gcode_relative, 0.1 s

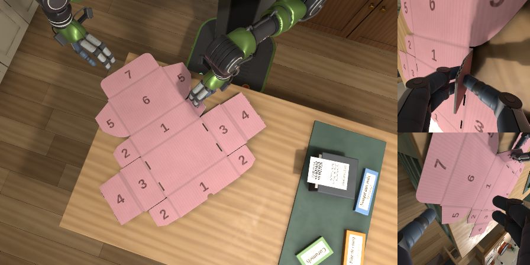R 509 -335 143, 26 57 -78, 5 80 60, 80, tips 0 -49 146, 12 48 147, -12 48 146. L 506 -33 56, 49 -37 -79, -62 48 -62, 0, tips 0 6 143, 12 -8 145, -12 -8 145. Base. Camera 767 58 933, -18 -6 -98, -31 95 0

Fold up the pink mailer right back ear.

T2 G91 G1 X-0.3 Y-14.7 Z0.7 A0.3 B0.0 C5.0 S0.0
